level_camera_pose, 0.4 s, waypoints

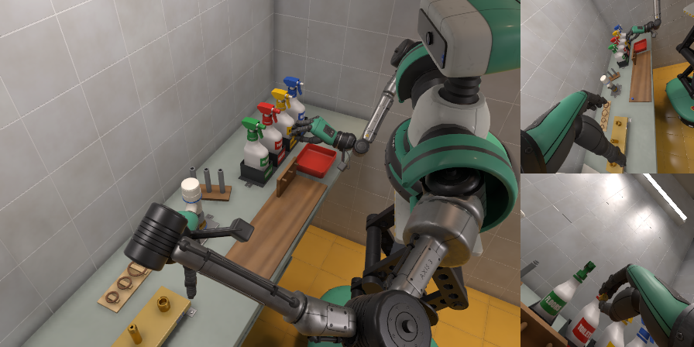R 108 818 1098, -78 45 43, -48 -88 6, 9, tips 14 33 124, 25 57 126, 6 57 125, -10 42 59, -21 40 54. L -125 564 404, 0 100 0, 11 0 -99, 96, tips 15 12 123, 21 -106 124, 4 -106 125, -13 -107 122, -28 -104 102. Base. Camera 1823, -1 67 74, 100 2 0
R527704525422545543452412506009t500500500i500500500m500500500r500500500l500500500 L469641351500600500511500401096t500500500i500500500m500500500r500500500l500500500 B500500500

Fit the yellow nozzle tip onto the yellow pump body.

R532696553413508549481403482000t501506498i499496498m500498499r500500501l501500500
